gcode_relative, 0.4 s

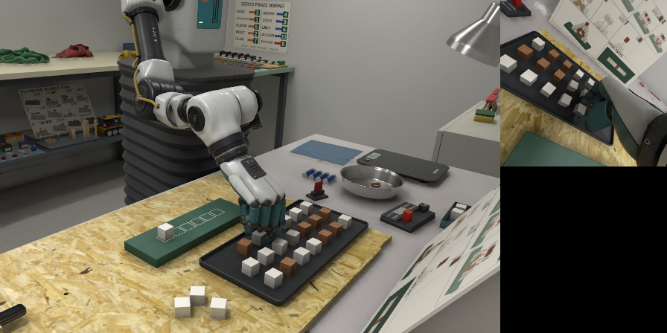R 625 -321 36, 0 0 -100, 99 15 0, 14, tips 15 26 124, 15 68 125, 6 43 74, -10 40 66, -21 39 60. Base. Camera 1059 -803 399, -65 67 -35, 70 71 6

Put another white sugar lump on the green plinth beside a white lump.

G91 G1 X0.9 Y0.2 Z-1.0 A0.0 B0.0 C0.0 S8.5
M100 (thumb) -0.2 3.9 0.0
M100 (index) 0.1 -3.7 0.1
